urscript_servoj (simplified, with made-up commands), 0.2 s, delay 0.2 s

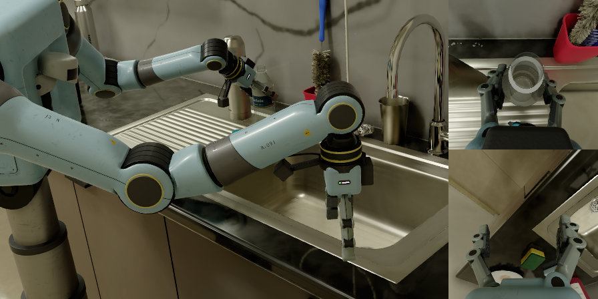R joints 56 0 58 0 -112 0, 628 -241 122, 0 0 -100, 0 100 0, 104. L joints 4 48 105 13 -74 54, 503 565 93, 53 47 -70, 66 -75 1, 56. Torso joints 479. Camera 542 -1125 698, -10 91 -41, 99 5 -11
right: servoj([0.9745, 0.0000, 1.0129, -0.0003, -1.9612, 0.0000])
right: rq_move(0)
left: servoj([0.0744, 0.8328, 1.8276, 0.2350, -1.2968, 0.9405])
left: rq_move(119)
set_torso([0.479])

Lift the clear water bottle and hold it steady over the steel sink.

right: servoj([0.9775, -0.0003, 1.0112, -0.0005, -1.9633, 0.0002])
left: servoj([0.0752, 0.8398, 1.8315, 0.2412, -1.3013, 0.9420])
left: rq_move(122)
set_torso([0.482])
